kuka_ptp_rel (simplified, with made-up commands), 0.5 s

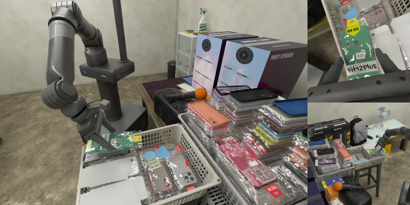R joints -37 65 5 58 30 59 -104, 567 569 317, -29 40 -87, 79 61 1, 82. Camera 840 898 715, -74 -40 -53, -46 89 -3

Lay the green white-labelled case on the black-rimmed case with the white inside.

PTP_REL {A1 1.81, A2 0.91, A3 0.33, A4 -0.61, A5 -1.33, A6 2.10, A7 -4.10}
GRIP(76.3)
